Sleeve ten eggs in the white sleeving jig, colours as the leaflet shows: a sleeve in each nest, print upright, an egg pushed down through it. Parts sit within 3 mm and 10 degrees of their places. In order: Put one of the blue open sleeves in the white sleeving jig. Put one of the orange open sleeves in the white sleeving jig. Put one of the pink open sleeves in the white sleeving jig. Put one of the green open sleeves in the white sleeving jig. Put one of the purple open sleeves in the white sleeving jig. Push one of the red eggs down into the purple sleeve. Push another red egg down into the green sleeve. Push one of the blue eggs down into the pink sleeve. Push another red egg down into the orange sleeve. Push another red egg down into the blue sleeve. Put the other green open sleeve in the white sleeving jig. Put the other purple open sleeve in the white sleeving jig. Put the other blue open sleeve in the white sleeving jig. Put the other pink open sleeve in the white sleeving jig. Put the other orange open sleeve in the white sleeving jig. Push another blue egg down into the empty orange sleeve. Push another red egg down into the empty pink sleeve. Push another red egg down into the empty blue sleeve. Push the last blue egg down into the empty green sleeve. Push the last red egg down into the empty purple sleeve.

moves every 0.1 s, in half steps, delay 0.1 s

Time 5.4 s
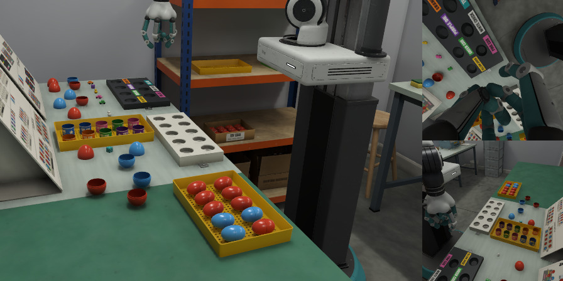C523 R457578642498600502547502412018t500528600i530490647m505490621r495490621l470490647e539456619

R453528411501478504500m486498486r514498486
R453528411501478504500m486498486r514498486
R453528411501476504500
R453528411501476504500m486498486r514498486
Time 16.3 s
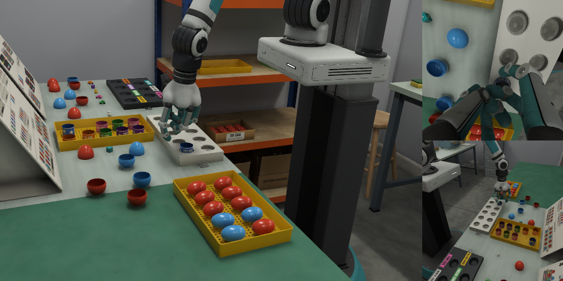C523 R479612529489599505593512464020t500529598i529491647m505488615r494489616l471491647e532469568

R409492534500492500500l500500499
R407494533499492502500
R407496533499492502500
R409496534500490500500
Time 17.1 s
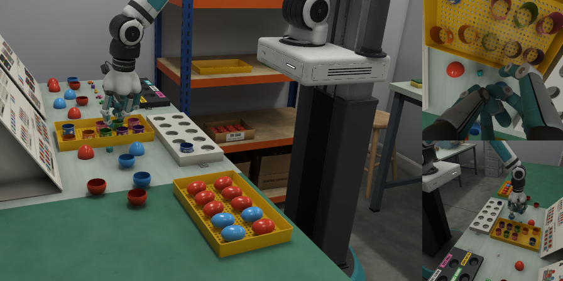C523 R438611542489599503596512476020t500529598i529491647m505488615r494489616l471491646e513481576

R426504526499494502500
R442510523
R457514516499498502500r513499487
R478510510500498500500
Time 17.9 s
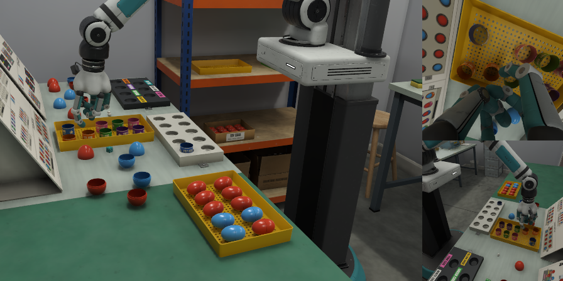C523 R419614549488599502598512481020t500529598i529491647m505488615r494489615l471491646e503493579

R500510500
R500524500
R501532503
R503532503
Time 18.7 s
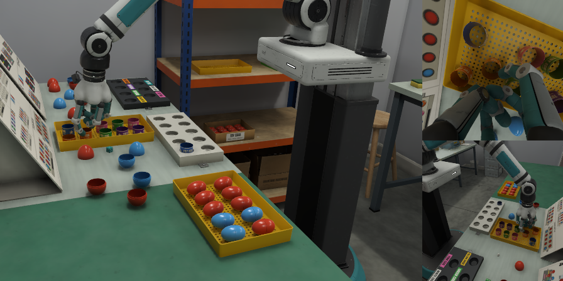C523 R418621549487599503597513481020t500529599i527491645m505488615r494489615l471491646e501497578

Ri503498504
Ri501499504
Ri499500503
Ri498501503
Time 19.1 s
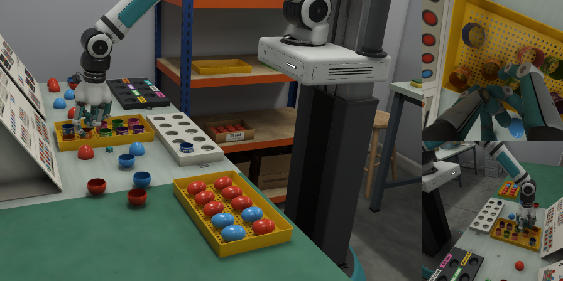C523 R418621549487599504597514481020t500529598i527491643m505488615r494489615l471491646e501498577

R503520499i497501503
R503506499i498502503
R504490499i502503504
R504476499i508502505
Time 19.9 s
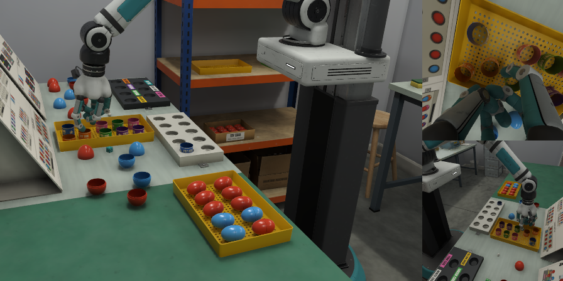C523 R418616548488599502597512481020t500529598i533493649m505488615r494489615l471491646e503494578

Ri497499498
hold
hold
hold
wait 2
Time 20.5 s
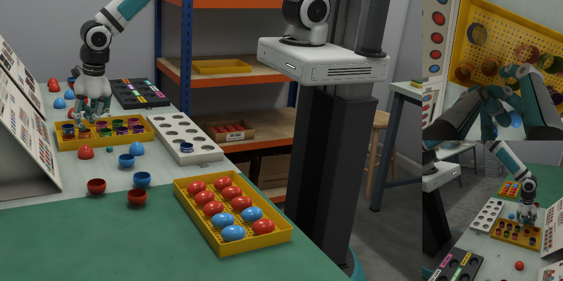C523 R418616548488599502597512481020t500529599i529491647m505488615r494489615l471491646e503494578

hold
hold
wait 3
R498488506500488506500
R494480511500478513500
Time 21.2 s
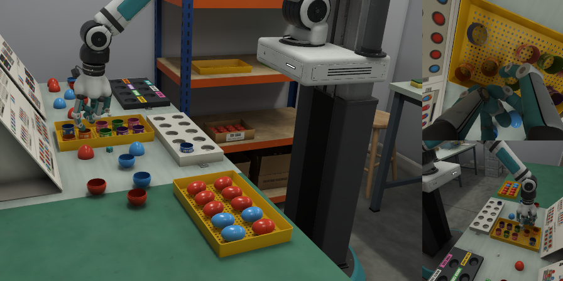C523 R418616548488599502598513482020t500529598i529491647m505488615r494489615l471491646e503494578

R489484515499472516500
R488494517501474515500
R492498512501484509500
R496498505
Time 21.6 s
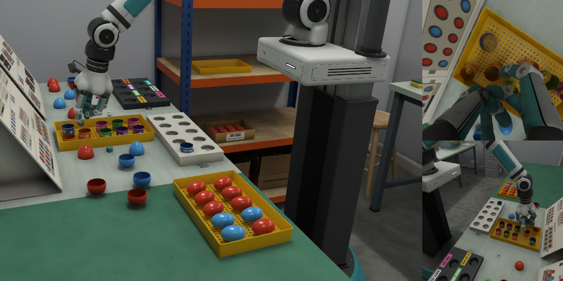C523 R416614551477597499597523501020t500529598i529491647m505488615r494489615l471491646e505489580

hold
hold
R503510503499500502500
R503524503
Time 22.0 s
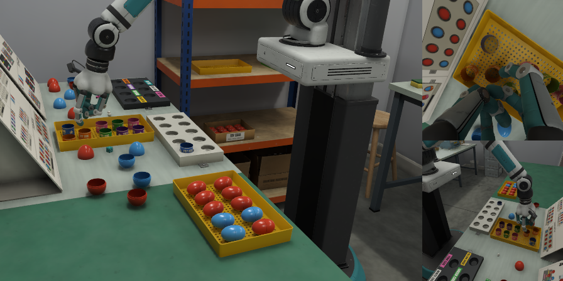C523 R415614551476597499597524502020t500529598i529491647m505488615r494489615l471491646e505489581

R501532503
R502532501
R502530501
R501522503
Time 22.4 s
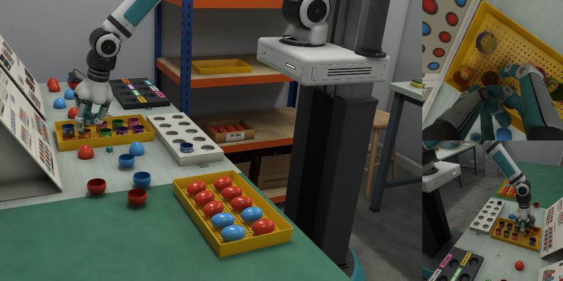C523 R416621551476597499597524502020t500529598i529491647m505488615r494489615l471491646e503493580

R501514503
R501508503
hold
hold
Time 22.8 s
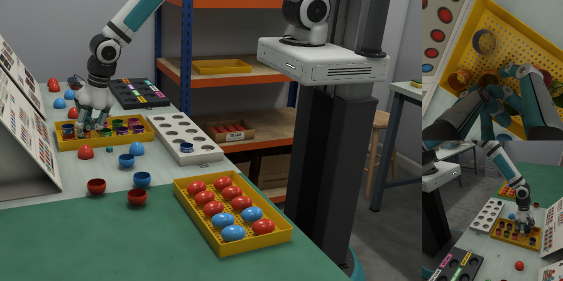C523 R416625551476597499597524502020t500529598i529491647m505488615r494489615l471491646e502495579

hold
Ri491502501l508503501
hold
Ri491502500l509503500
Ri493502499l507502499
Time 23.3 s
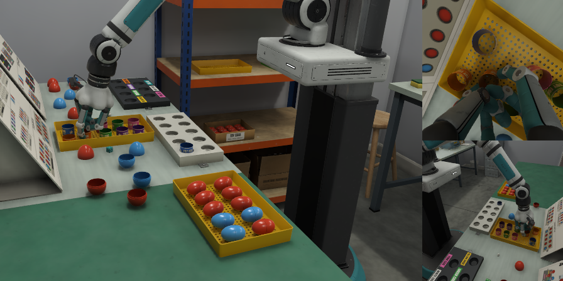C523 R416625551476597499597524502020t500529598i524492648m505488615r494489615l475492648e502495579

Ri490503496l512503497
Ri486504494l515503495
Ri483504492l516503494
Ri482503491l519502491
Ri481501491l518501491
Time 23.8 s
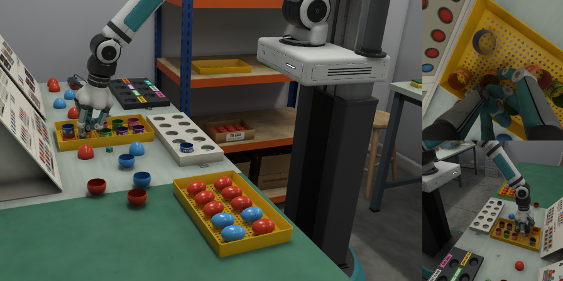C523 R416624551476597499597524502020t500529598i524494648m505488615r494489615l477494649e502495579

Ri481500491l519500491
hold
hold
R501482503
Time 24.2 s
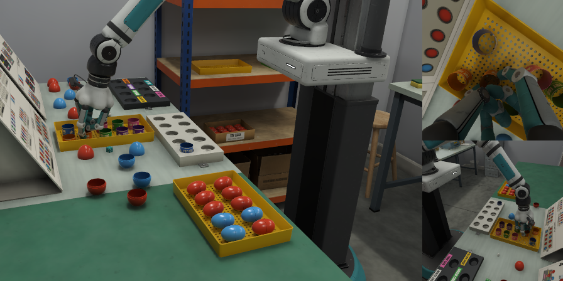C523 R416624551476597499597524502020t500529598i523494648m505488615r494489615l478494648e502495579

R504462501
R515446499501504503500
R535444495503508503500
R564454489503512505500
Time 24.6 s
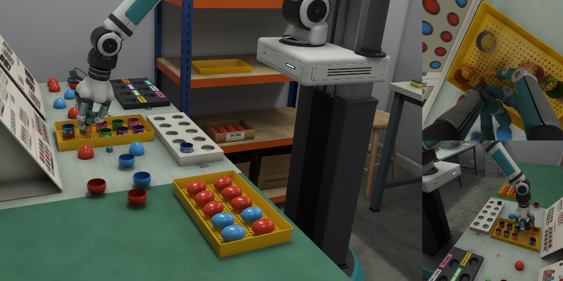C523 R417618551475597500597525501020t500529598i524493648m505488615r494489615l478493648e504490580

R588472487504516508500
R595484485504520508500
R591490485504520508500
R584494487504520508500
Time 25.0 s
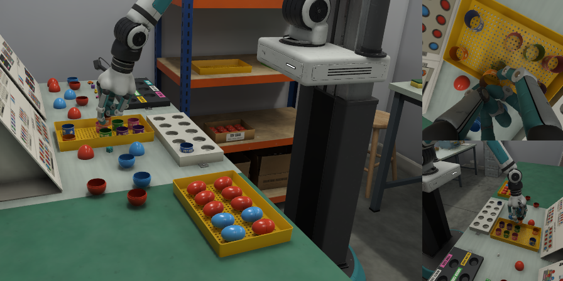C523 R434611548470595505595530490020t500529599i524493648m505488615r494489615l478493648e515478577

R582496487503520509500
R582498487503520509500
R584498487501522509500
R588498487501522509500
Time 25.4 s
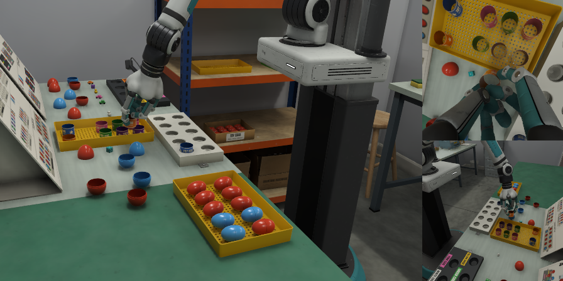C523 R452610545465593512590537478020t500529598i524493648m505488615r494489615l478493648e525471573

R593500486503522511500
R593502486503520511500
R587504486501518509500
R575508489500514506500
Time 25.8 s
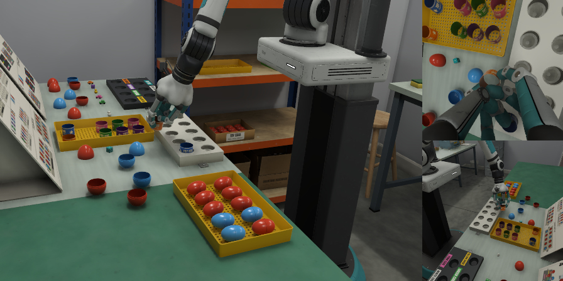C523 R471610541460589519582545465020t500529598i523493648m505488615r494489615l478493648e535468568

R561514493500510506500
R539522496501508504500
R520526498
R508516501
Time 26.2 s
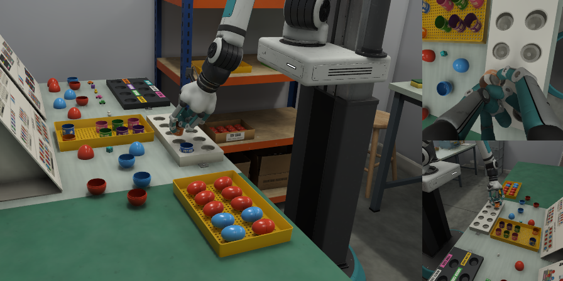C523 R484614539457587523577549459020t500529598i523493648m505488615r494489615l478493648e540469562

hold
hold
hold
R501510503498500499500
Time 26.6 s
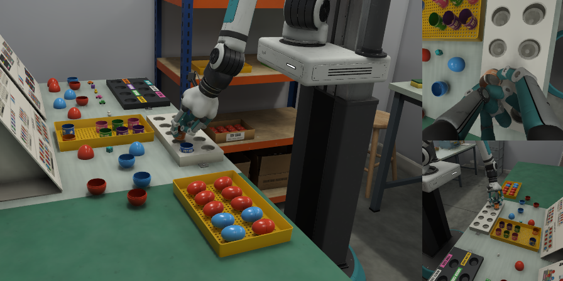C523 R485616539457587524577549458020t500529598i523493648m505488615r494489615l478493648e539470561

R501518503
R504514499498500499500
R507506498
R504502499499500497500
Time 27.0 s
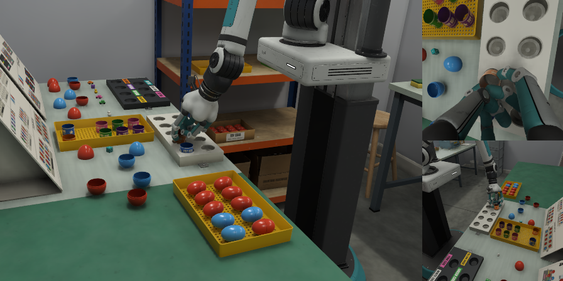C523 R485619539458588523577548458020t500529598i523493648m505488615r494489615l478493648e538471559

R501502503497500495500
R498502506490500484500
R493500508486500472500
R489498509484500472500
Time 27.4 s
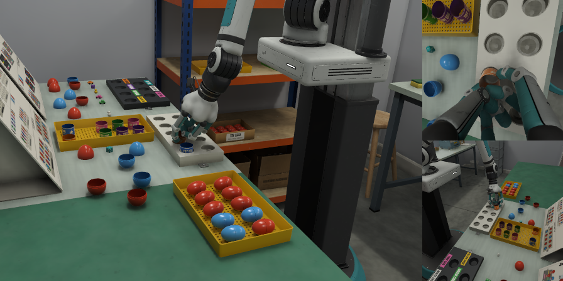C523 R486620539463591520579542456020t500529598i523492648m505488615r494489615l477492649e537471561

R491500508485500476500
R494502504490500484500
R497502503
hold
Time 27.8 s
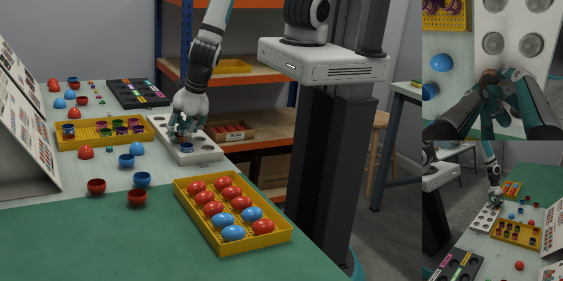C523 R484620539479597511585523453020t500529598i523492648m505488615r494489615l477492649e533470567

hold
Ri507498500l493498500
Ri509497500l490497500
hold
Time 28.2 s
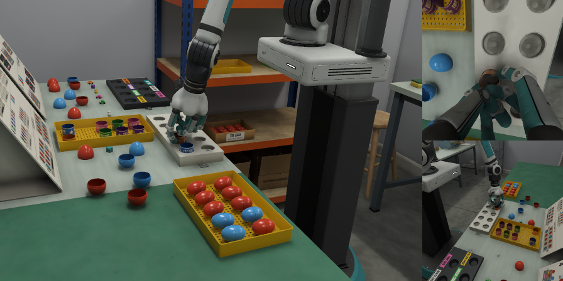C523 R484620539480597511585523453020t500529598i524492648m505488615r494489615l477492648e532470567

Ri510497501l490497501
Ri506498501l495498501
Ri501500502l501500502
Ri494502501l508503501
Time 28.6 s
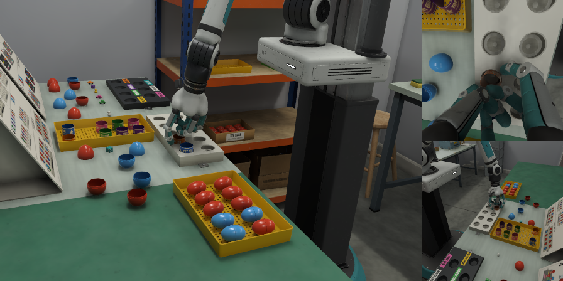C523 R484620539480597511585523453020t500529599i534489648m505488615r494489615l467489649e532470567

Ri492503501l508503501
Ri490503500l509503500
Ri488504498l512505498
Ri488505496l511505496
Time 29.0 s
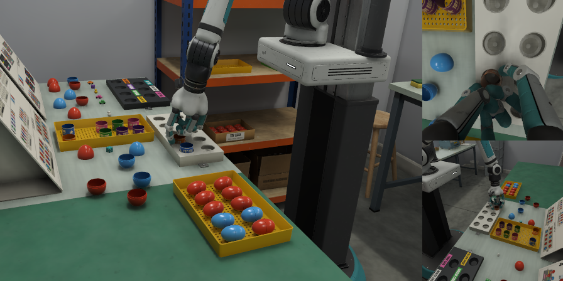C523 R484620539479597511585523453020t500529598i528490650m505488615r494489615l473490650e532470567

Ri492504496l507504496
R501500503
R501486504
R494472511
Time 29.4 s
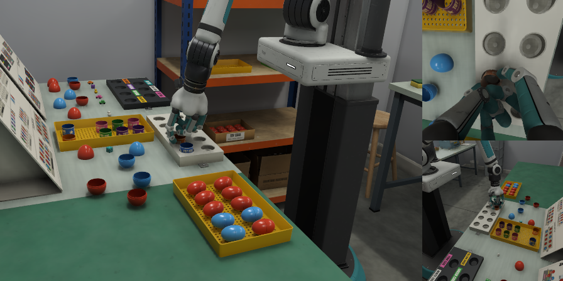C523 R484620539480597511585523453020t500529598i524493649m505488615r494489615l476493649e532470567

R479464525499496497500i506496500l495496500
R463468543499494497500i508493500l493492500
R446476556499492496500i507492499l493491499
R437484566499490496500i504496500l496496500
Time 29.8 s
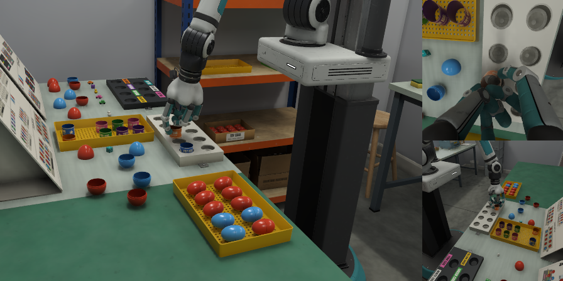C523 R479614544480598510587522455020t500529598i527491648m505488615r494489615l474491648e533466573

R431488570497488495500i500501499l500502499
R432492573497488495500i498503499l501504499
R432494575498488493500i498503499
R432498573498488493500
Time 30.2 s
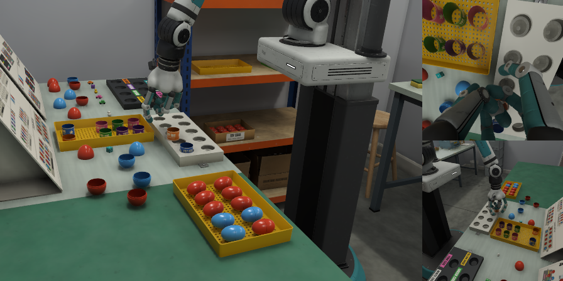C523 R465612559484598507591517462020t500529598i530489647m505488615r494489615l470489648e527466582

R437500566499490496500
R445504560499492497500
R457510549498494499500
R469516536500494500500
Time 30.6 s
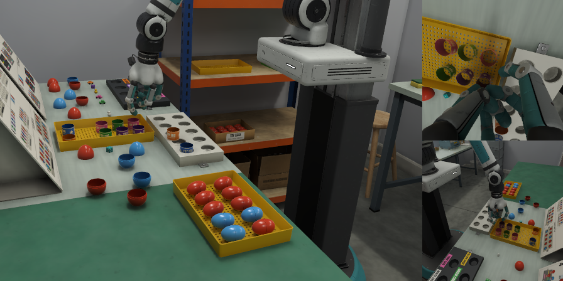C523 R451612573488599504594513469020t500529598i529490647m505488615r494489615l471490647e519470590

R484510518
hold
hold
hold
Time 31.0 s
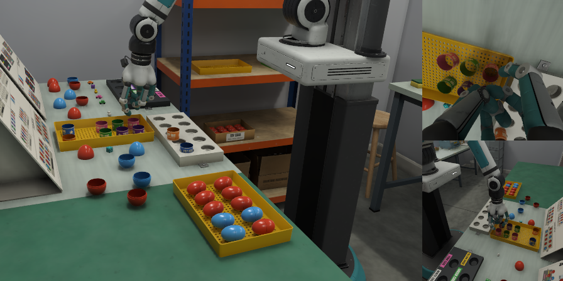C523 R446614578488599504595512471020t500529598i529490647m505488615r494489615l471490647e515473592

R501498503
hold
R506492496
R515482486498502499500
R530478472498506499500
